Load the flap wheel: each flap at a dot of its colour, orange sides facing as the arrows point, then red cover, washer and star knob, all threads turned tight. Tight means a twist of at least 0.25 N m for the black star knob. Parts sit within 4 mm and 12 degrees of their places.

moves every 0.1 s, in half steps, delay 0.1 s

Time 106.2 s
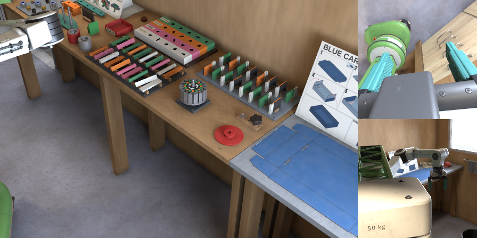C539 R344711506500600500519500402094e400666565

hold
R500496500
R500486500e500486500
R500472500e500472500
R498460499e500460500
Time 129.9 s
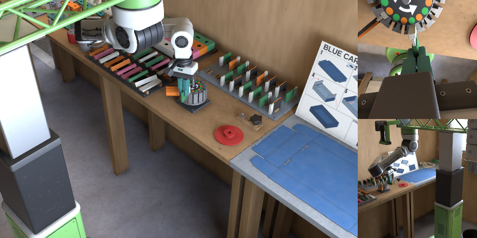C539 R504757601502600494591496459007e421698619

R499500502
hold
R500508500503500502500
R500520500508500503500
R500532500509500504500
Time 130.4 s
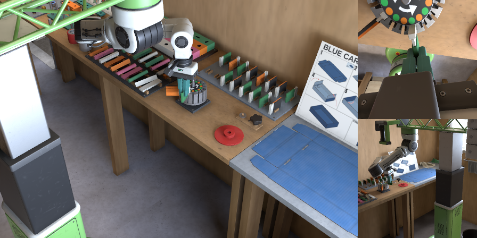C539 R504757601502600495591496459007e421698619

R498538499508500503500
R500536500
R500528500
R500518500500500500511
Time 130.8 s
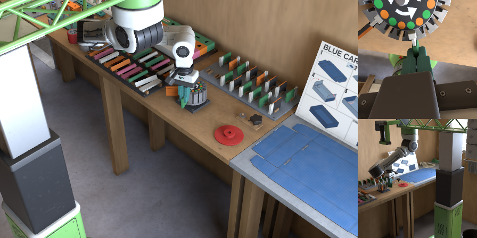C539 R504765601500600500591500458007e423701618

hold
hold
hold
hold
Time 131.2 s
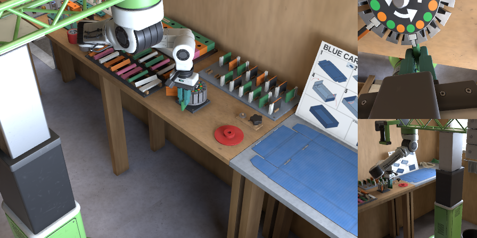C539 R504767601500600500591500458016e423702617

hold
R498488499
R498472499
R504448505
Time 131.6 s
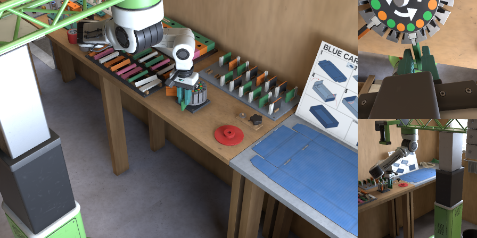C539 R504765601500600500591500458018e423702618

R514424515500502500500e519466533
R528426529500506500506
R547452548500512500500
R565478568500516500500
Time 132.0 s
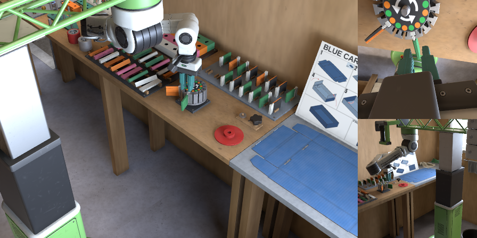C539 R508752606500600500590500456018e426696623

R580492588500520500500
R589500596500522500500e581478542
R592502599500522500500e585476540
R594512600501522498500e587482532
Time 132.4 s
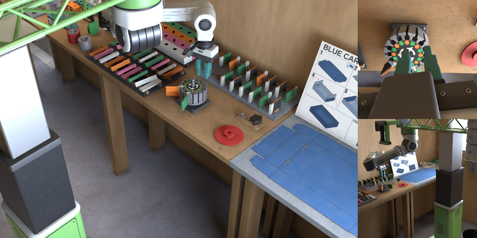C539 R525750624500600499582500443024e440692632

R593528601503522500500
R584548593503522500500
R573564580501518498500
R555562561501514498500
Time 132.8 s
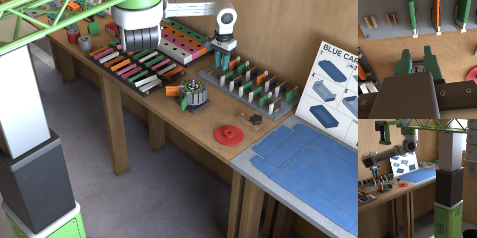C539 R543757644500600500572500431024e459690638

R536546540503508500500
R518526523503504500500e524502500
hold
R500502503
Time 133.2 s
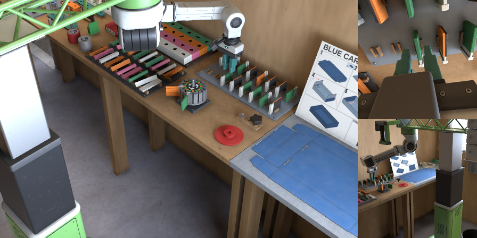C539 R550766652500600500569500427024e470693637

hold
hold
R498522499
R501542498
R501542498
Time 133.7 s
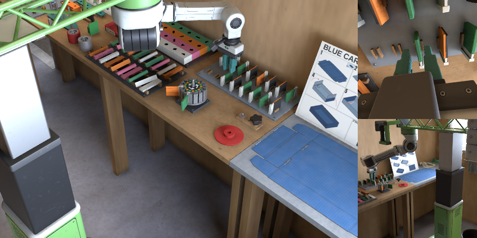C539 R550767652500600500569500427024e470694637

R501526498500500500476
R500512500
hold
hold
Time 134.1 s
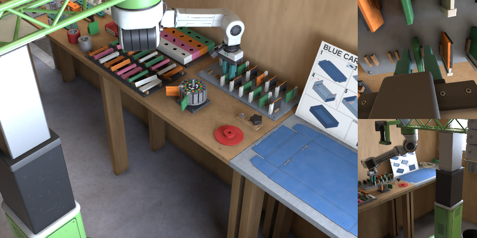C539 R550774652500600500568500427022e471697636

hold
hold
R498496499
R498478499
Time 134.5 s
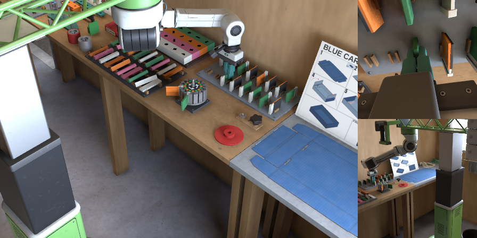C539 R550774652500600500569500427007e471697636

R494456498500498500500
R480426491501492498500e468462514
R461406482503484500500
R431416469504474501500
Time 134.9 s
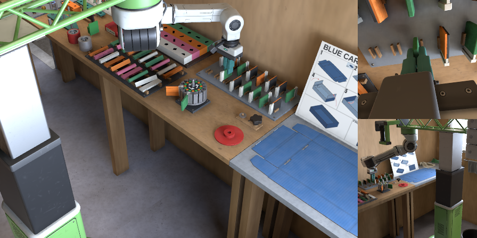C539 R548765651500600501570500429007e467693637

R407444459506466502500
R401472457508462503500e404494484
R408492460508464503500e417500479
R433504470505474503500e442504481
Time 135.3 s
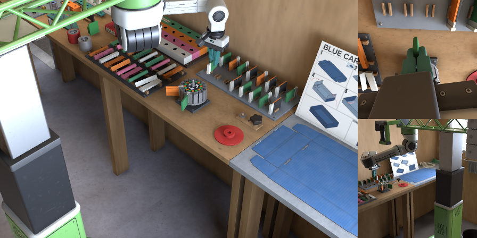C539 R531752643499600506584504446007e449688636

R458510480502484501500
R480514491500492500500
R493516495
R501510496
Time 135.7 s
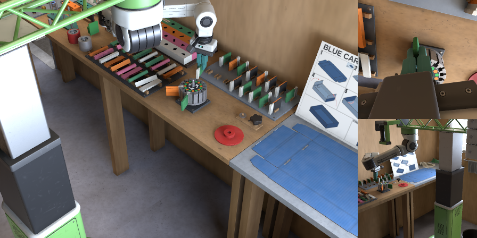C539 R521754639497600508591506458007e440690633

R503506495
R503502492
R503502492
R500506497497500500500
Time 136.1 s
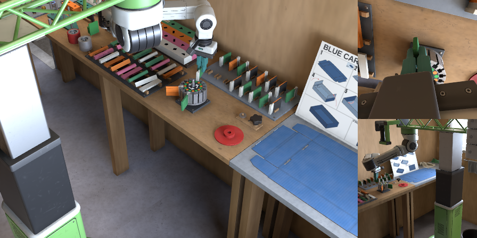C539 R521755638497600508591506459007e440691632

R499510502494500498500
R498510503
hold
hold
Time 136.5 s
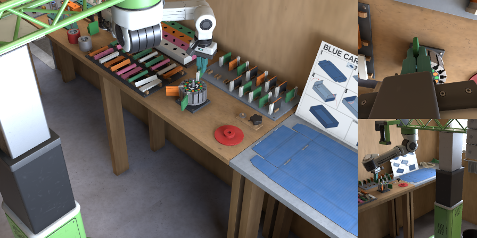C539 R521757638498600506591504459007e440692632

R500498500500500500500
hold
R500506500498500499500
R499520502492500497500
R499532502491500496500
R499538502492500497500
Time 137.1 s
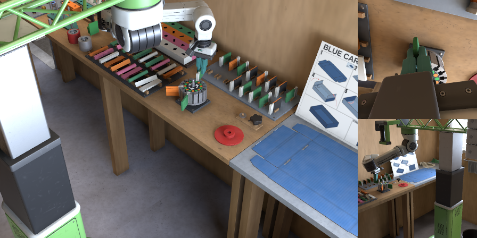C539 R521759639499600504591503459007e439693631

R500534500
R500528500
R500518500500500500511
hold
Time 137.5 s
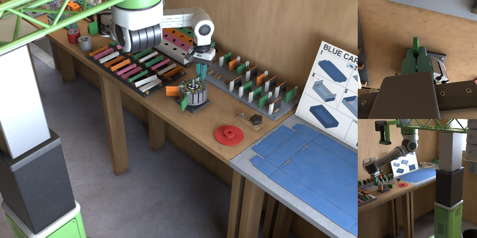C539 R521766639500600500591500458007e439698629

hold
hold
hold
hold
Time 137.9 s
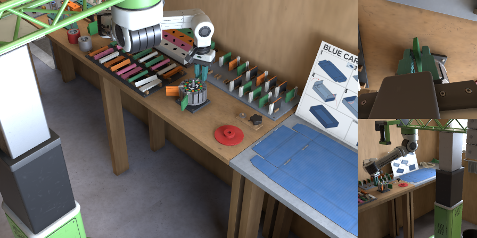C539 R521767639500600500591500459018e439698629

R500490500e498488506
R500472500
R506460499500502500506
R516460501500504500500
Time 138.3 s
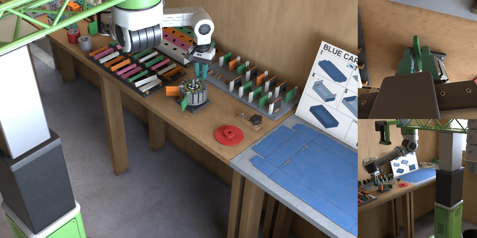C539 R521763639500600500591500458018e439696630

R538472502500510500500
R563486505500520500500
R589496509500528500500
R611500512500534500500e613488528
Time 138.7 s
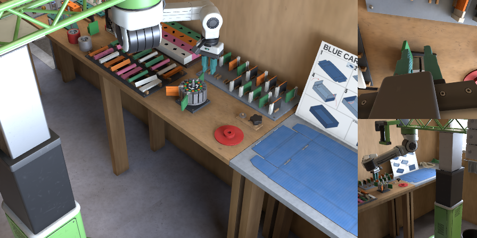C539 R531759640500600500586500449024e446694633

R614510509500534500500e616490520
R602524508500530500500e605500507
R577534505501524498500e582508499
R551532504501516498500
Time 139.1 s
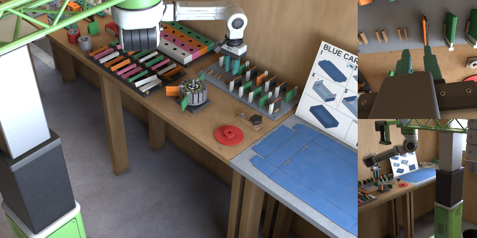C539 R553762642499600499572500431024e469692638

R527522504501508498500
hold
R503502500
hold
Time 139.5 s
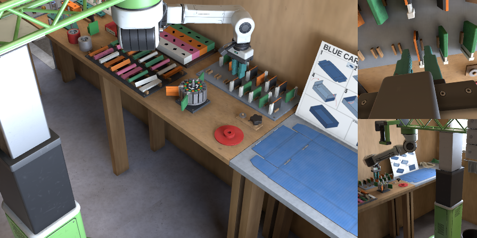C539 R558766643500600500568500427024e477694637

hold
hold
hold
R500520500
R500540500
